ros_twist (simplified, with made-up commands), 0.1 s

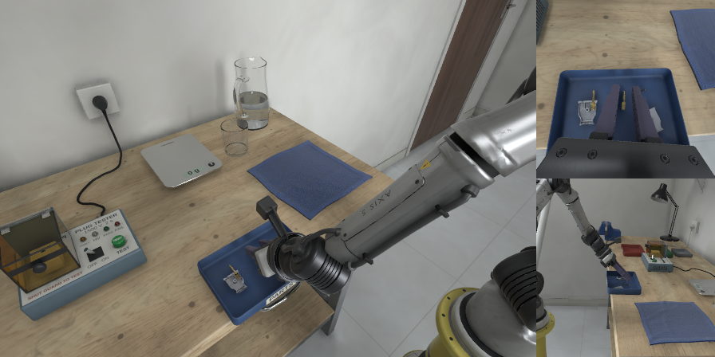R 361 250 43, 71 -9 -70, -13 -99 0, 20. Camera 67 448 516, 61 -47 -64, -61 -79 0

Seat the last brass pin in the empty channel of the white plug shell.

twist: {linear: {x: -0.008, y: 0.004, z: -0.042}, angular: {x: 0.00, y: 0.00, z: 0.08}}
gripper: {position: 0.020}
